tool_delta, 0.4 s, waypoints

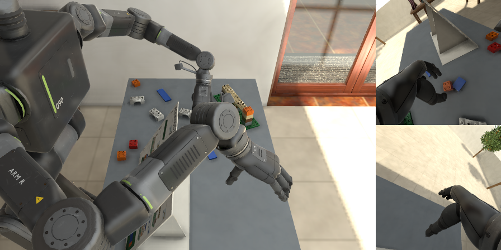R 157 593 435, 0 100 0, 99 0 -15, 96, tips 15 -12 123, 21 106 124, 4 106 125, -13 107 122, -28 104 102. L 28 840 938, -17 99 -1, -5 0 100, 49, tips 15 -15 125, 24 -79 126, 7 -79 125, -10 -41 66, -21 -39 59. Base. Camera 1688, 0 69 73, 100 0 0

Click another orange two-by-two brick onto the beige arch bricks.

R500500500500500500500t500500500 L496489534495506523499t500500500m500500500r500500500l500500500 B500500500
